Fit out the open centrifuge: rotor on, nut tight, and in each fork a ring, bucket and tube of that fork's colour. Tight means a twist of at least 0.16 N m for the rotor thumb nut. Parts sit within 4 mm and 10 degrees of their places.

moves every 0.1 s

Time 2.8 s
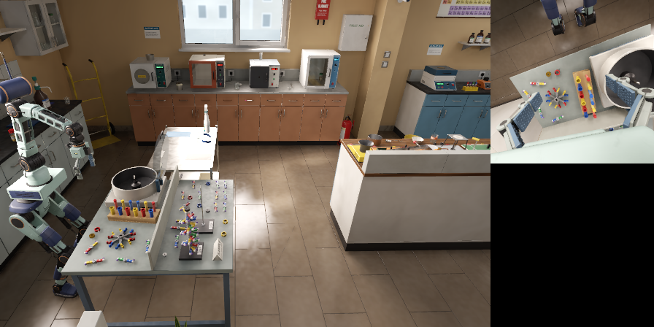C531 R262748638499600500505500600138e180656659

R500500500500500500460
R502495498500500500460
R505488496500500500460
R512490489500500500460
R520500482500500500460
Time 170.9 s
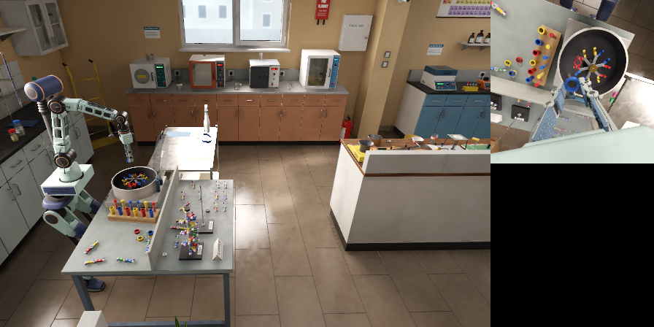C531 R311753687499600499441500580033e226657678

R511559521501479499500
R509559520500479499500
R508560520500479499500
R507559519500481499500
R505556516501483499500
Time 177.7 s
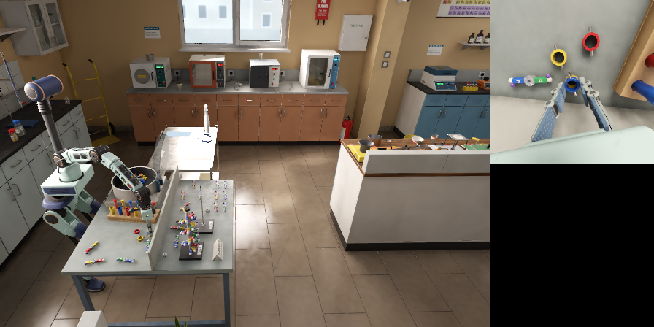C531 R356830602500600500460500592033e289718640

R500500500500500500493
hold
R500498500
R498487503500499500500
R495474508500498500500e495476510
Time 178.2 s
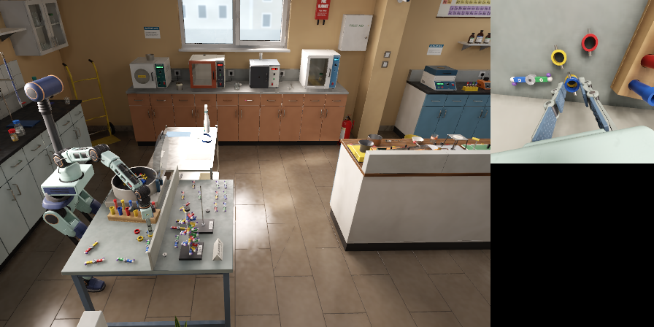C531 R355826602500600500459500591033e288716641

R487464521500496500500
R479461533500495501500
R474461543500494501500
R471465546500492501500
R470469548501491501500
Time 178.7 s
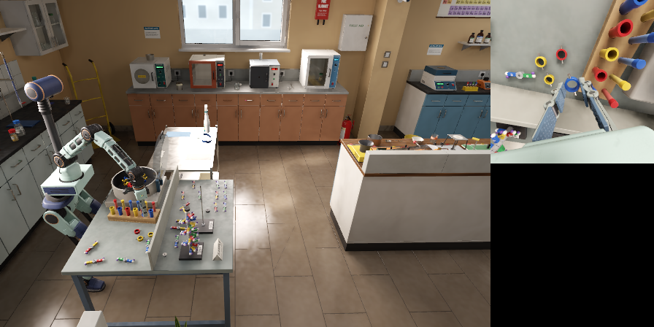C531 R343806622501600499449501586033e278690653

R470472550501491501500
R470476552500491501500
R469480554500491502500
R468483553501490502500
R467484553501490501500
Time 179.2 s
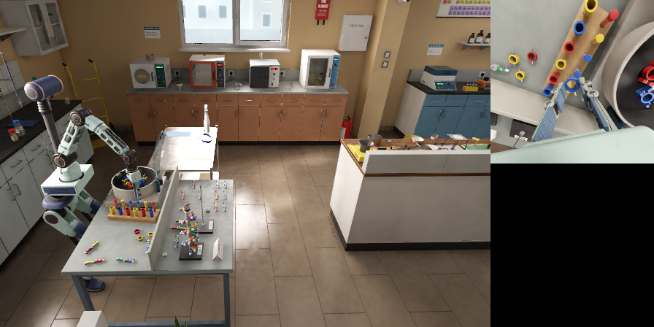C531 R326795651501600500435501576033e261671667

R466484553501490501500
R465485553500490501500
R465487553500490501500
R465488554501490501500
R466490554501491501500
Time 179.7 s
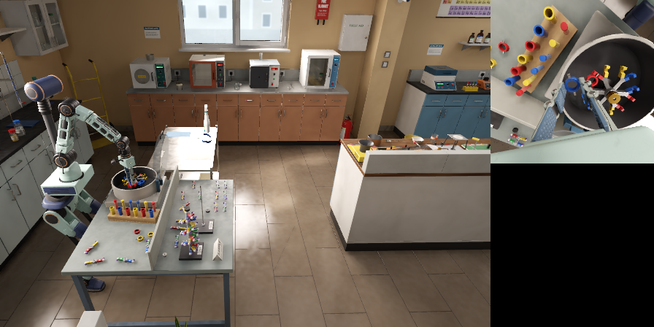C531 R307787679501600500422501563033e241660677

R467492555501491501500
R467495556501491501500
R468500556501492501500
R471508553501493501500
R477516546501494501500
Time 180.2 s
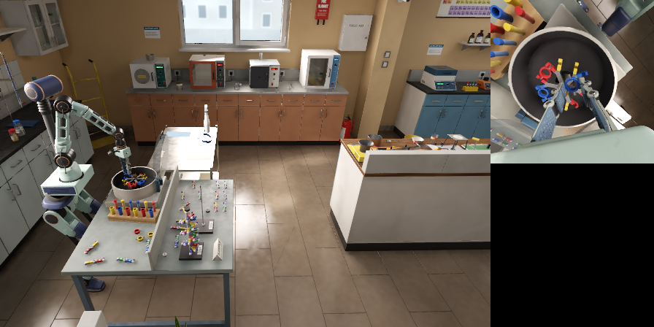C531 R290788708501600500414501550033e231657682

R485522532501496501500
R492523516501498500500
R497515506501499500500
hold
hold
hold
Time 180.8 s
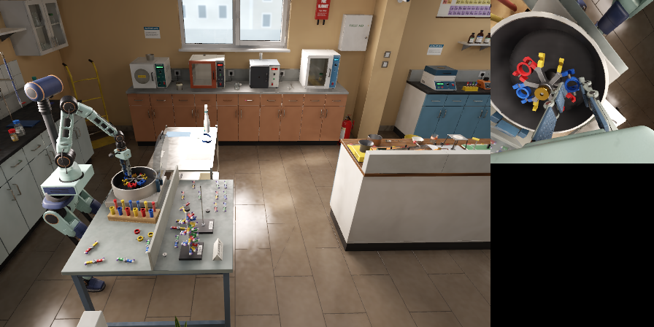C531 R287795714500600500412500548033e236659686

hold
hold
hold
R500500499
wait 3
R500503500500501500500
R500506499500502500500
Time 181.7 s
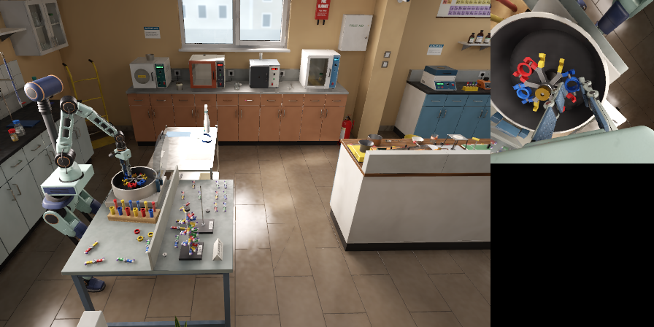C531 R287795714500600500412500548033e237659686

R500509499
R500511500
R500512501
R500511501
R500506500
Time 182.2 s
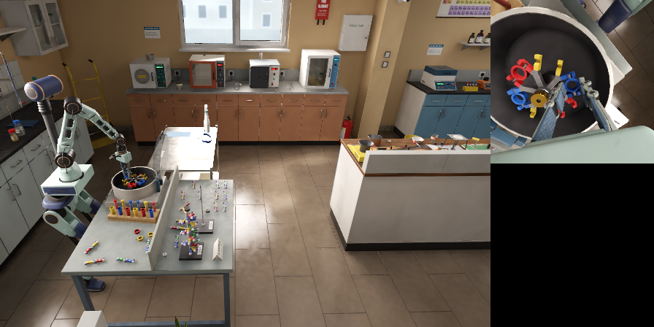C531 R287801714500600500413500549033e241661687

hold
hold
R500500500500500500510
R500500500500500500507
hold
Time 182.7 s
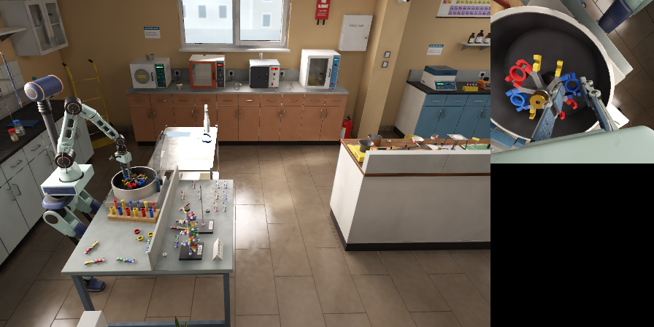C531 R287802714500600500413500549041e241661688

hold
R500494500
R500482499500501500500
R501474490500502500500
R503475475500504500500
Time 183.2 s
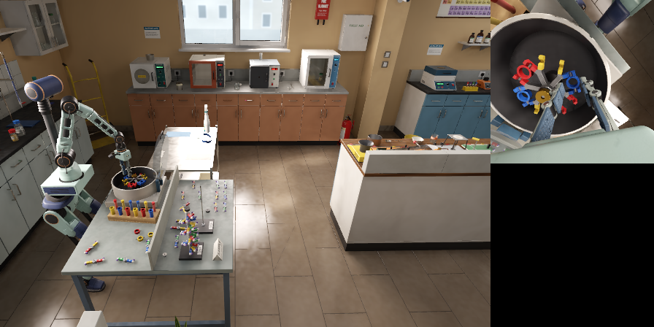C531 R287795712500600500414500550040e236659685

R506482459500506500500
R509489445500508500500
R512495437499509500500
R516498434499511500500
R520501435499512501500
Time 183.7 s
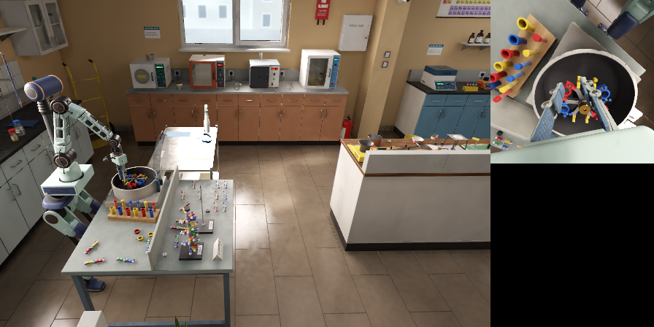C531 R293789684501600501423500563040e230657678

R523504437499512501500
R526508438499512500500
R528511439499513499500
R528514440499513499500
R528516442499513500500
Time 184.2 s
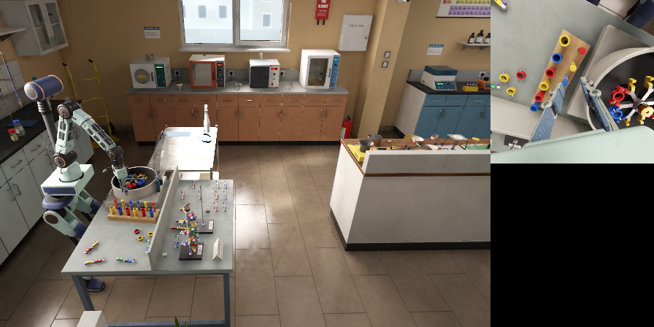C531 R306794651500600501439499579040e246662669

R530520442499513500500
R530523445499512499500e539526480
R531526448499512499500e539530479
R532529451499511499500
R532535454499511499500
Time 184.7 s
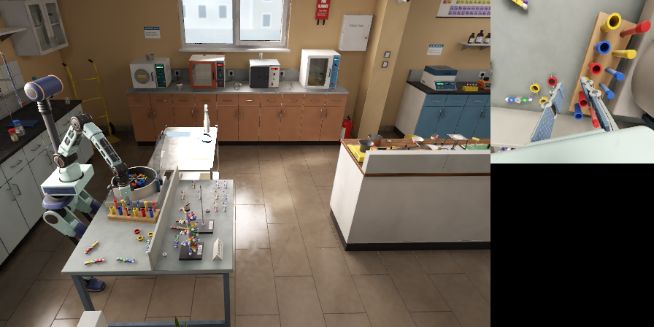C531 R322806622499600501459499591040e267678656

R531541459499510499500
R525541470499508499500
R515536483499505499500
R507525494499503499500
R503511499
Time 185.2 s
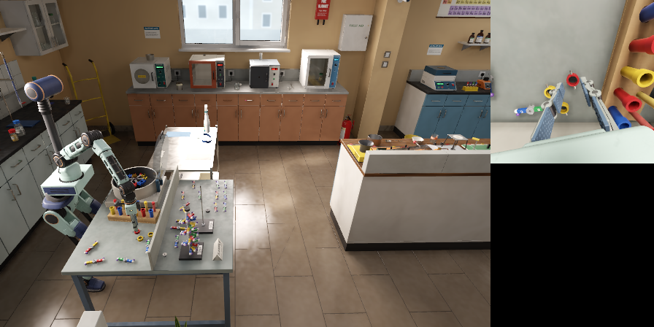C531 R332825607499600501471499596040e280696646

hold
hold
hold
hold
hold
R501501501
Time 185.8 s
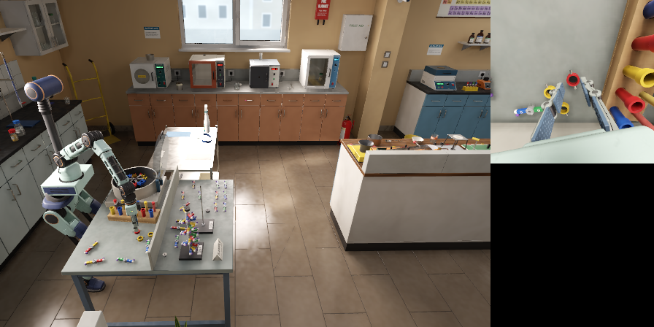C531 R333825607500600500471500596040e280697646

hold
R500500501
hold
hold
R499508501500502500500
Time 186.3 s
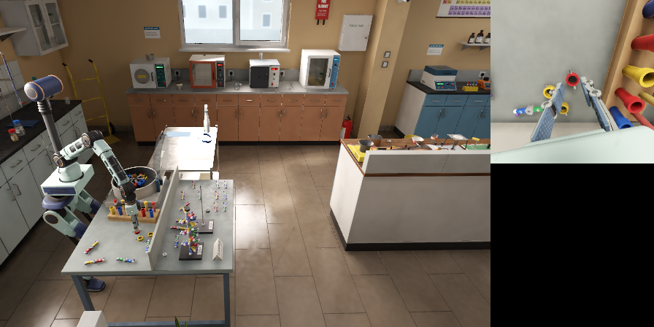C531 R333826608500600500471500596040e280697646

R497516501500503500500
R497517501500503500500
R499514501
R500508500
hold
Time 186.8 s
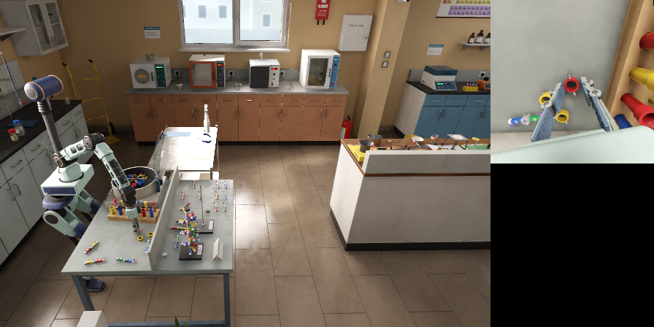C531 R332833608500600500475500597040e282700645

hold
hold
R500500500500500500489
hold
hold
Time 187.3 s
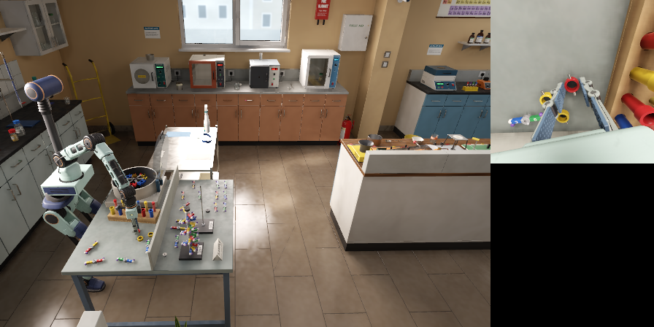C531 R332833608500600500475500597033e282700645

hold
R500500501500500500493
hold
R500498500
R500487502
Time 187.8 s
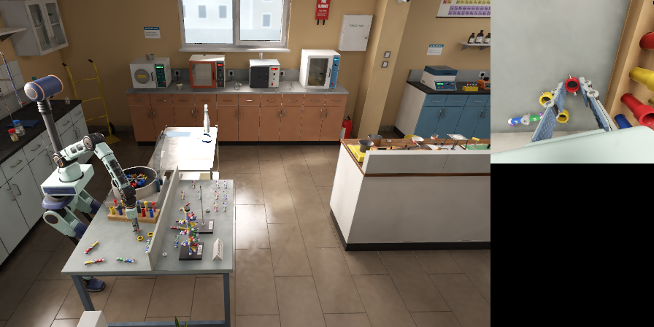C531 R332832608500600500475500597033e282700645

R499473506
R497459516500501500500
R494452526500502500500
R493451535500503500500
R492453541500503501500
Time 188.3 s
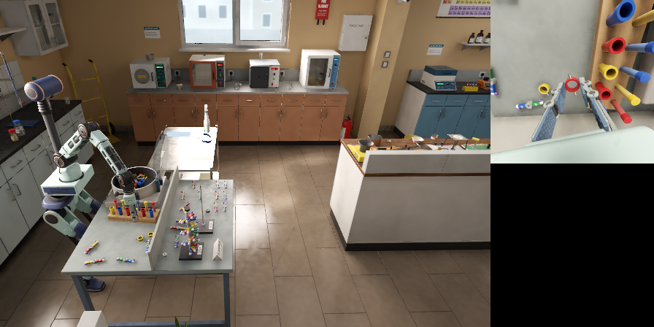C531 R330811619501600500477501597033e273684655

R490459547501503501500
R489463551501503501500
R488470554501503501500
R488475557500503501500
R486480559500504501500
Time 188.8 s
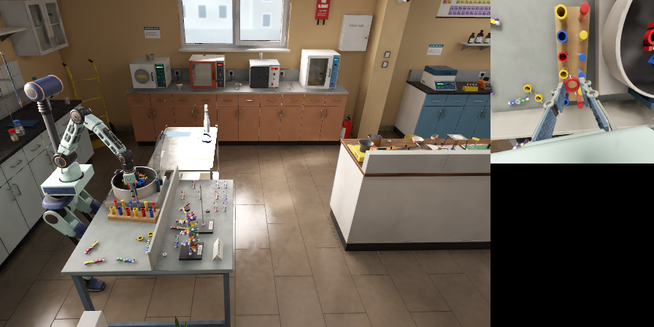C531 R324793646501600499483501598033e258669672

R485484560501504501500
R485489560501503501500
R484491561501503500500
R483492561501503500500
R482493561501504501500
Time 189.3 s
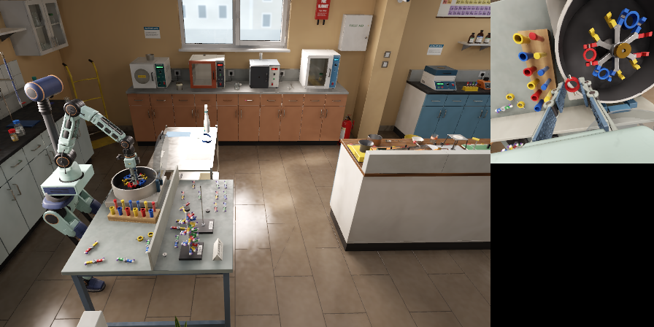C531 R315786679501600499489501599033e245662682

R481495561501504501500
R481496562501503500500
R481498560501503500500
R482502558
R484510551501502501500
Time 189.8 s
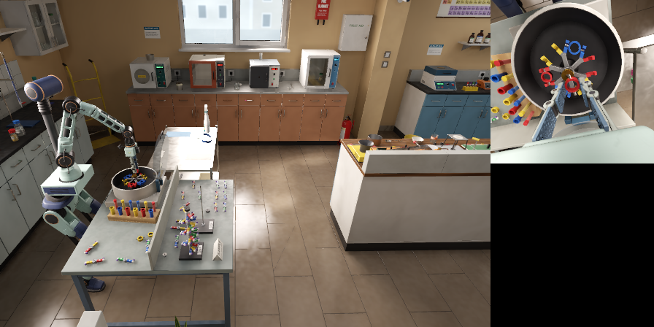C531 R305785711500600499495501600033e239661690

R488517539501502500500
R494523523501502500500e510507517
R497525510
R499516503
hold
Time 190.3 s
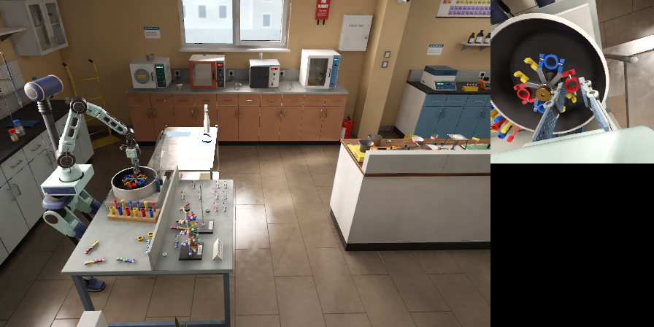C531 R302795723500600500498500600033e244664698

hold
hold
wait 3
R500500499
hold
hold
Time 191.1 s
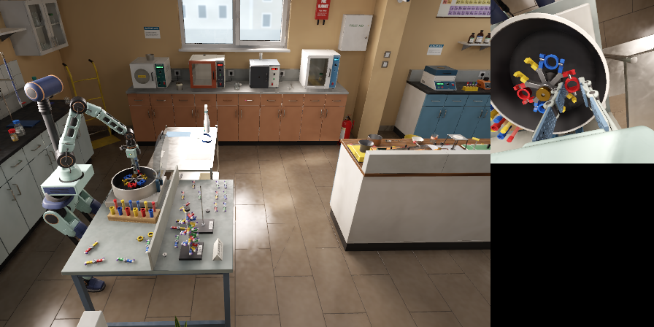C531 R302795723500600500498500600033e244664697

hold
R500502500500501500500
R500505500500502500500
R500509500
R500512500
R500512500
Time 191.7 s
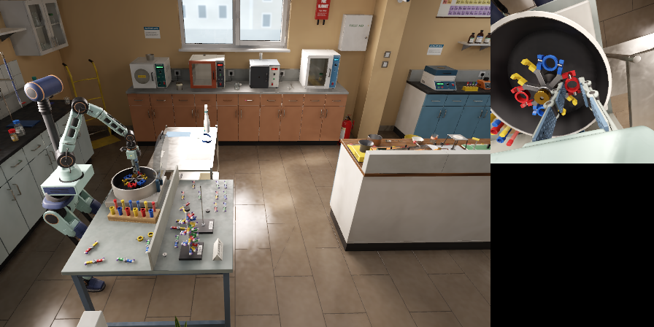C531 R302799723500600500499500600033e246665699

R501510500
R500506500
hold
hold
hold
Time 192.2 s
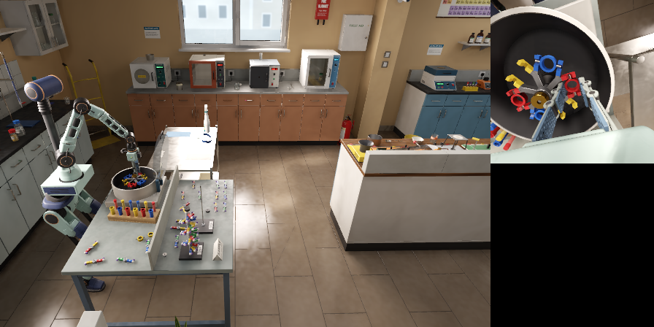C531 R302801723500600500499500600033e247666700

R500500500500500500510
R500500500500500500507
hold
hold
R500498500
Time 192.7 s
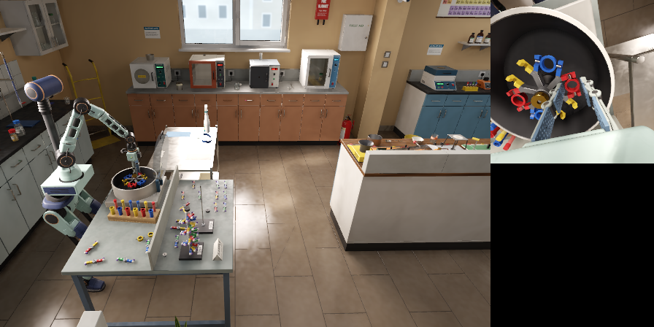C531 R302801723500600500499500600040e247666700

R501487500
R502474499
R507465493500498500500
R514464485500497500500
R520472471500497500500
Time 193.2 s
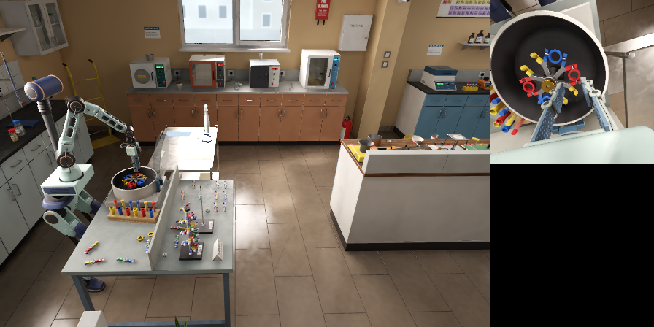C531 R305788720501600500497500600040e241662694

R522483458499497500500
R523493447499496500500
R522501442500495500500
R520507439500495500500
R519510440499495500500
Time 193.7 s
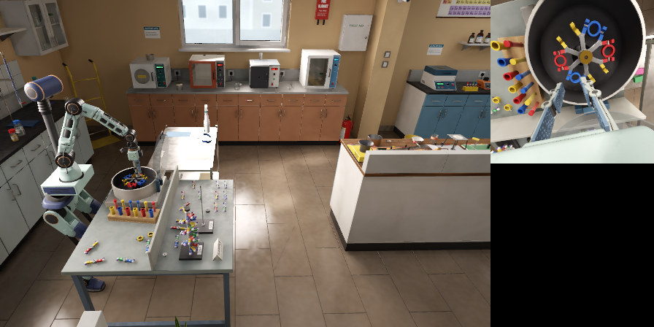C531 R316785692500600501489499599040e246663686

R519511441499494500500
R519513441499494500500
R519514441499494500500
R520515442499494499500
R522516444499494499500
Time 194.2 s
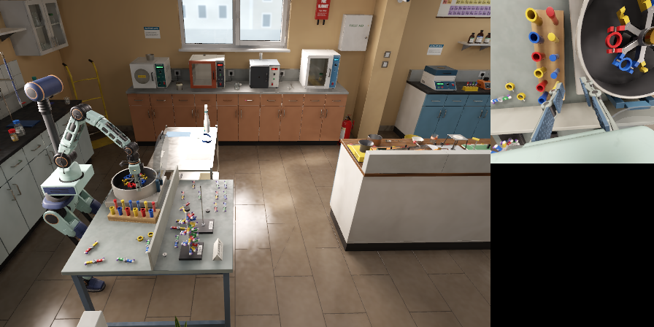C531 R327792661500600500478500598040e258669676

R523517443499494499500
R523518445500495500500
R524519446500495500500e528527475
R526522446499494499500
R526523448499495499500
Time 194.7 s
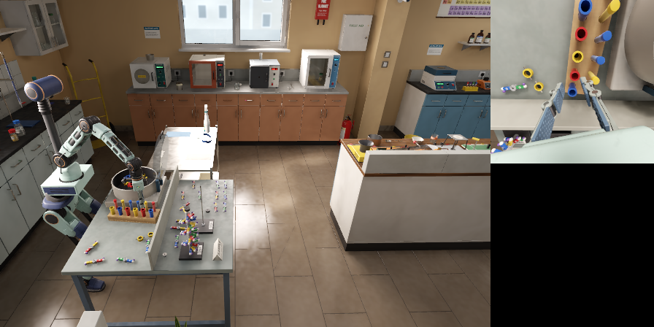C531 R339802631499600501468499595040e274683661

R526525448499495499500
R526527451499495499500
R525532455499496499500
R523535461499497499500
R515533474499497499500
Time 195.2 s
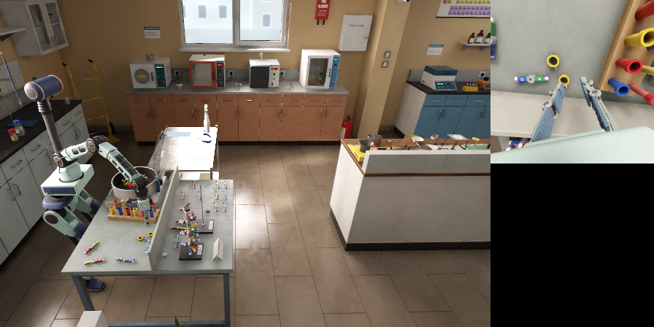C531 R353818605499600500460499592040e286707645

R508527487
R504516496
hold
R501499501500500499500
hold
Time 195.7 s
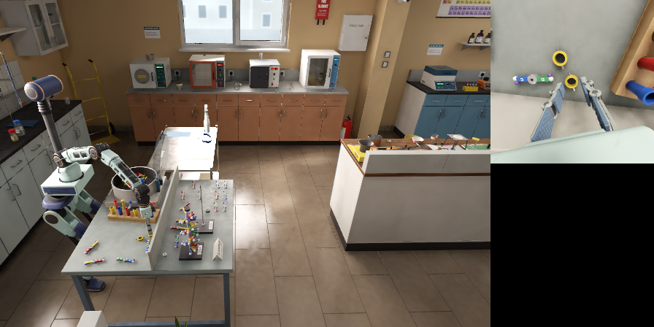C531 R355825602500600500459500591040e288714642

R501501500
R502508500500501500500
R502516499500502500500
R501517499
R500514499
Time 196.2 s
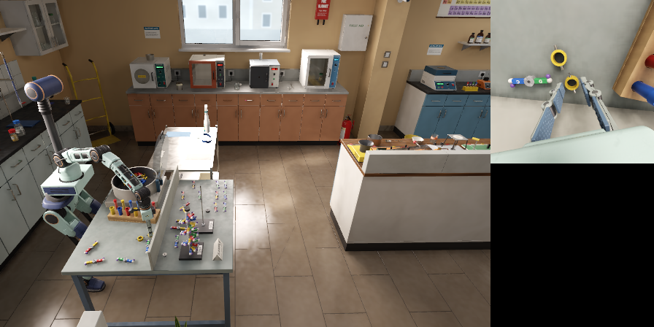C531 R355831602500600500460500592040e289718641

R500507500
R500503500
hold
hold
R500500500500500500489
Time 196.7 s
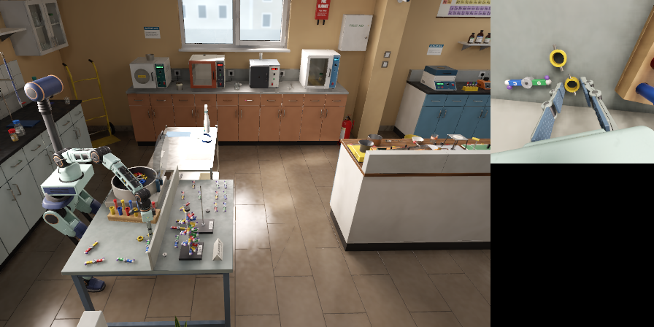C531 R355833601500600500460500592040e290720641

hold
hold
hold
R500500500500500500493
hold
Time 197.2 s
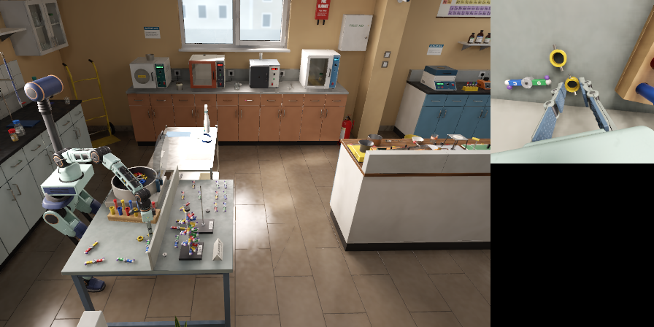C531 R355833601500600500460500592033e290720641

R500497500
R498487502500502500500
R494474507500505500500
R485463519500509500500
R477458530500513500500
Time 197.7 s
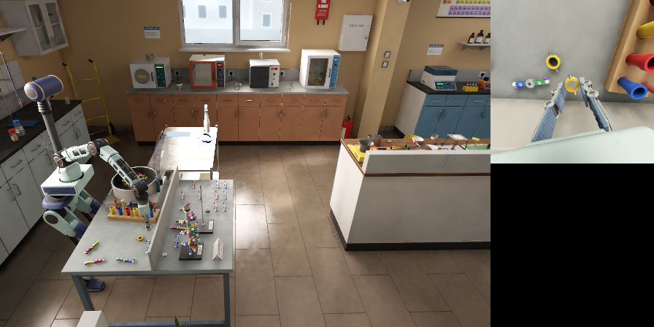C531 R351820607501600500470501595033e287709644

R471458537500516501500
R468462540501518501500
R466465543501520501500
R464467545501521502500e472459538
R464472548501522502500
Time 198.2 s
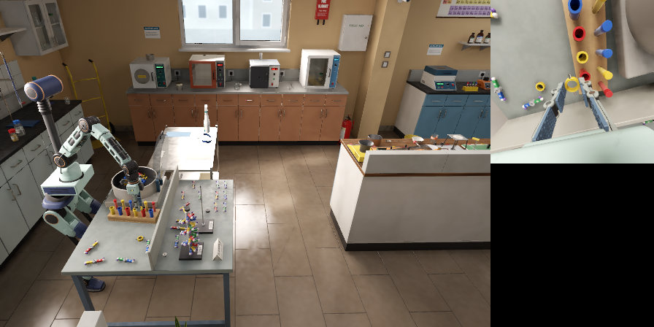C531 R333801629501600499505500600033e273681663

R464477550501523501500
R463481551501524501500
R463483552501524501500
R464486553501524501500
R464487553501523501500
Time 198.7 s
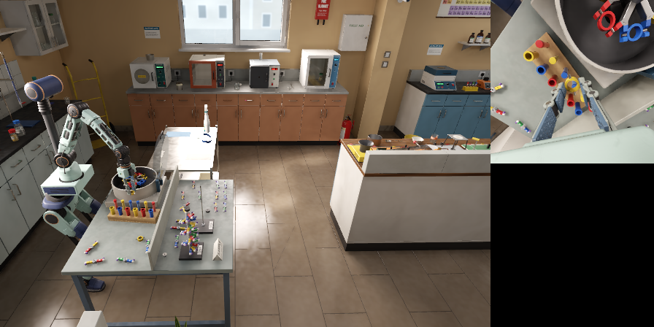C531 R314791657501600500547500588033e252665679

R465488553501522502500
R465489555501522502500
R465492554501521501500
R465495555501519501500
R468502550501516501500
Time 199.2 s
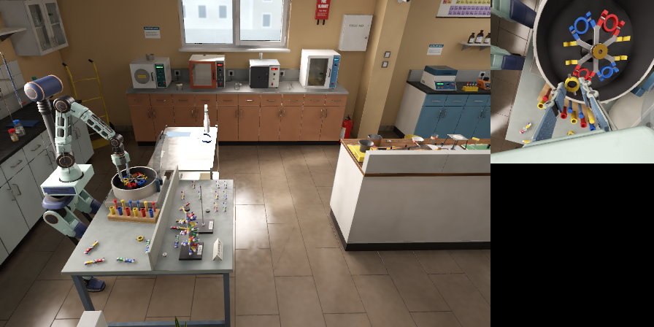C531 R295787686500600500576500565033e231658684

R473510544501514501500
R481517529501510500500
R491520515501507500500
R497515506
hold
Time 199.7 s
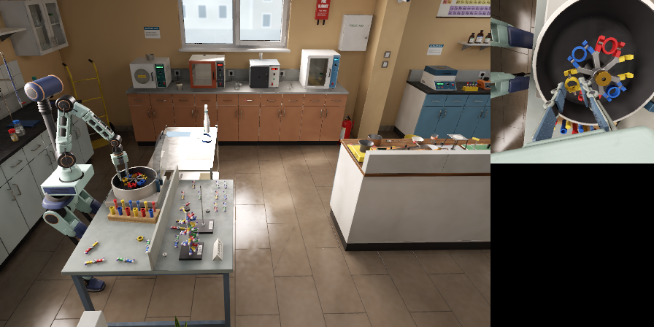C531 R288795697500600500585500553033e231658688

R500500499500500500500
hold
hold
R500502501500501500500
R500505501500503500500
R500509500
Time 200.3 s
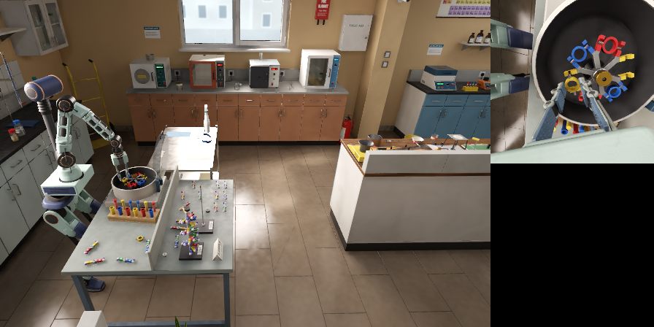C531 R288796697500600500586500551033e232658688

R500512500
R500512500
R500510500
hold
R500502499
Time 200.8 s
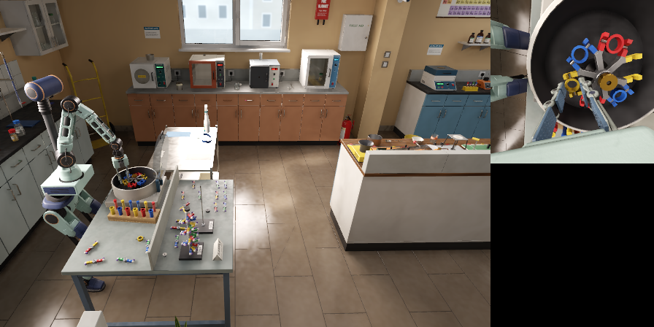C531 R288801697500600500586500551033e236660691

hold
hold
R500500500500500500510
R500500500500500500507
hold
hold
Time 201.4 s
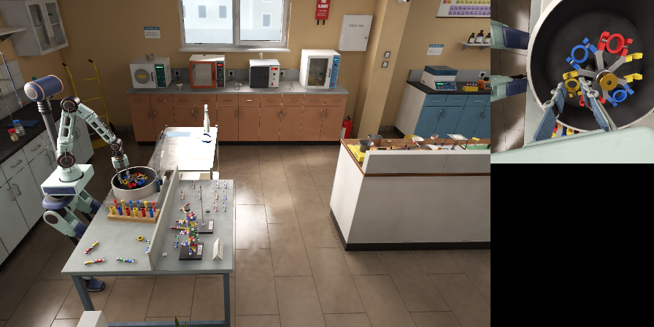C531 R288801697500600500586500551037e237660691

hold
hold
R500498500
R500488500
R502477497500498500500
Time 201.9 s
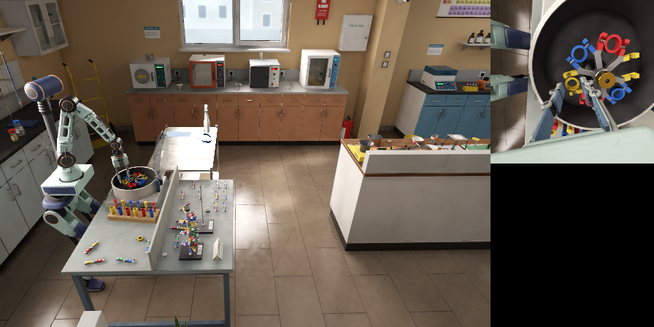C531 R288798697500600500586500551040e235659690

R508474486500495500500
R515478472500491500500
R522487457499487500500
R528494446499483500500
R530501441499481500500
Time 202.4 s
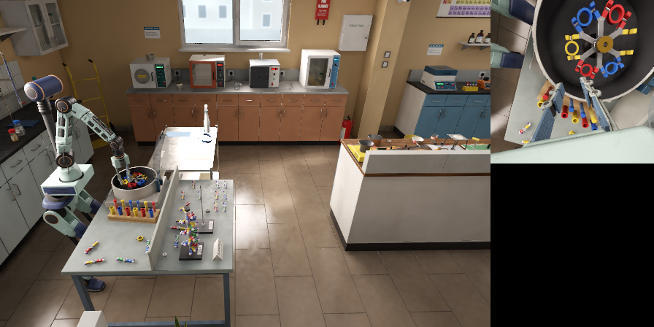C531 R299790676500600500572500569040e234658684

R530505440499479500500
R529509442499477500500
R529512443499476500500
R530516442499475500500
R529519443499475499500
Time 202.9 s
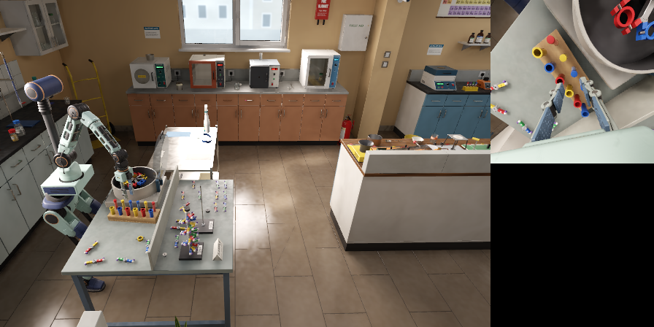C531 R314796645499600500536500593040e254666676

R529521445499475499500e536525473
R529522445499475499500e535528470
R529523446499476499500
R529523446499477499500
R529523445499478499500
